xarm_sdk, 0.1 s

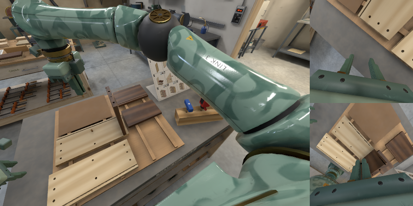R 546 26 1156, 0 0 -100, 85 -53 0, 6. L 487 329 952, 37 -2 -93, -85 -41 -33, 45. Base. Head -30 45. Camera 119 -40 1428, 61 -35 -71, -50 -87 0
right.set_servo_cartesian([545.8, 25.8, 1155.9, -179.9, 0.1, 58.3])
right.set_gripper_position(46)
left.set_servo_cartesian([486.7, 328.7, 952.1, -160.3, -9.8, -67.7])
left.set_gripper_position(346)
base.move(0.0, 0.0, 0.0)
head.move(-30.1, 45.0)

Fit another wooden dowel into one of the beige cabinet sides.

right.set_servo_cartesian([540.3, 59.5, 1113.3, -180.1, -0.1, 58.3])
right.set_gripper_position(0)
left.set_servo_cartesian([486.8, 328.4, 952.3, -160.2, -9.8, -67.7])
base.move(0.0, 0.1, 0.0)
head.move(-29.9, 45.0)
